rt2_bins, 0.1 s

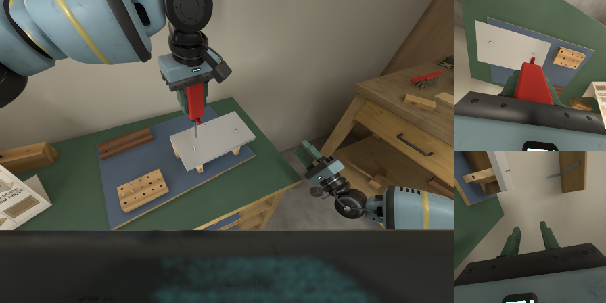R 471 -250 155, 84 51 19, -17 -9 98, 40. L 463 84 333, 16 11 -98, -56 83 0, 42. Base. Head 0 50. Camera 98 0 582, 64 0 -77, 0 -100 0

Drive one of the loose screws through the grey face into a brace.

0 128 128 128 128 128 128 163 123 129 122 132 130 107 181 128 128 128 128 128
